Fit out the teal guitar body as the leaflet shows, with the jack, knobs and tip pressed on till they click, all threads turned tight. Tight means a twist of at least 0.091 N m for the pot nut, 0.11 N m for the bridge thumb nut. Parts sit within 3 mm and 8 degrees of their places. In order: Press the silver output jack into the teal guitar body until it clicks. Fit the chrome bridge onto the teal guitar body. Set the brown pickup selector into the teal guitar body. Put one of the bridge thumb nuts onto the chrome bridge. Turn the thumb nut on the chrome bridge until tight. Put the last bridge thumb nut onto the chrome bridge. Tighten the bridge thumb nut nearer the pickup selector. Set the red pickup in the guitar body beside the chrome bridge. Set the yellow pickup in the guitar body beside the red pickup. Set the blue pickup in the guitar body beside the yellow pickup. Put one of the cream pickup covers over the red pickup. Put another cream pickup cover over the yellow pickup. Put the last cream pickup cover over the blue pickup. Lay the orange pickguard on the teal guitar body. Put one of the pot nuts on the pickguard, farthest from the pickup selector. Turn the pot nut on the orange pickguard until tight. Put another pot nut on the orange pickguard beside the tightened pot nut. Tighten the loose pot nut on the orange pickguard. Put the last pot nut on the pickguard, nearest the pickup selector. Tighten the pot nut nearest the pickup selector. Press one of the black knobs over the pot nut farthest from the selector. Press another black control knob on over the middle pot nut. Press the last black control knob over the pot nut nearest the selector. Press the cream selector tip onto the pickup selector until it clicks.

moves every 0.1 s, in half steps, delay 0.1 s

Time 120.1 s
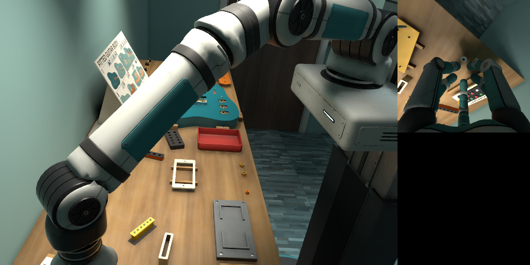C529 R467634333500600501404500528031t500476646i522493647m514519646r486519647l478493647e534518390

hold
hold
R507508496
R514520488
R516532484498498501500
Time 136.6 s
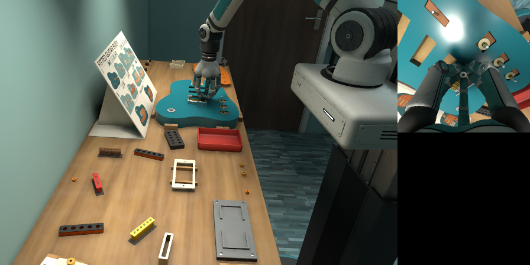C529 R516631566500600500505500400020t500482647i517494646m511515647r490514647l483495646e555493510

R501498497500446500500
hold
R502498499501498502500
hold
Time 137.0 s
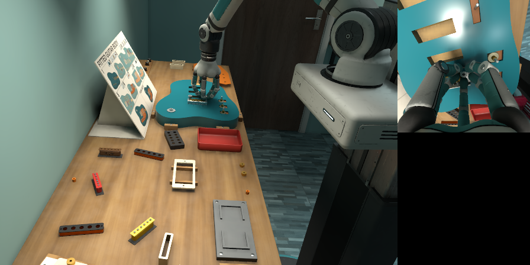C529 R516631566500600500538500407020t500482647i517494646m511515647r490514647l483495646e555493510

hold
Rt500503500i498501500m499498500r501498500l502500500
R503500501t500505500i496502500m497496500r503496500l504501500
Rt500505500i496502500m497496500r503496500
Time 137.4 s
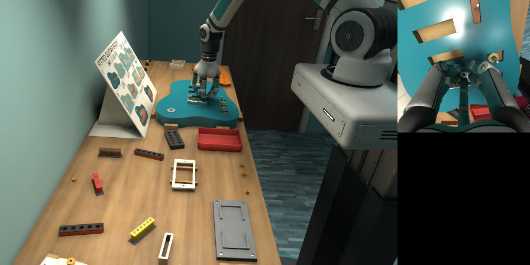C529 R516631566500600500538500408016t500485647i516495647m510513647r491513647l485495646e555493510

Rt500505500i495501500m497496500r500499500l504501500
R502502499t500500499i495501500m500500499r500500499l505501500
R502502499500508500500t500503498i497501499m498497498r503496498l502501499
R504502498500544500500t500506497i494502496m495493496r506492496l506502496
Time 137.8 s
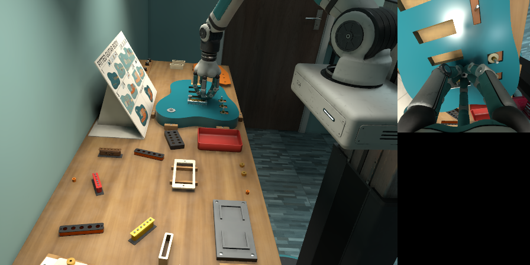C529 R516631566500600500536500407014t500486647i513496648m509512647r491513647l487496647e555493510

R504502498500582500500m495493496r505492496
R502502499500602500500
R502502499500608500500m496495497r502492497
R502502499500608500500i495504497
